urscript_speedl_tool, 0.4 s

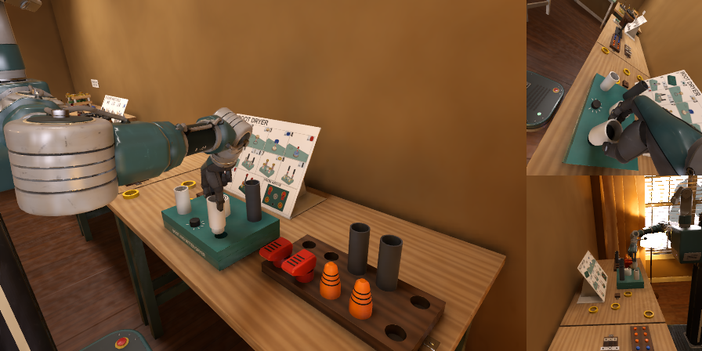R -135 340 687, 0 100 0, -45 0 89, 34, tips 14 19 124, 24 69 125, 6 68 125, -10 43 55, -22 42 50. Base. Camera 498, -2 37 93, 100 5 0

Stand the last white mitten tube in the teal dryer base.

speedl(in_tool([-0.004, -0.003, 0.003, 0.00, 0.00, 0.00]), a=5)
rq_move(203)
set_thumb([0.000, 0.000, 0.000])
set_index([0.000, 0.000, 0.000])
set_middle([0.000, 0.000, 0.000])
set_ring([0.000, 0.000, 0.000])
set_little([0.000, 0.000, 0.000])
set_base([0.000, 0.000, 0.000])
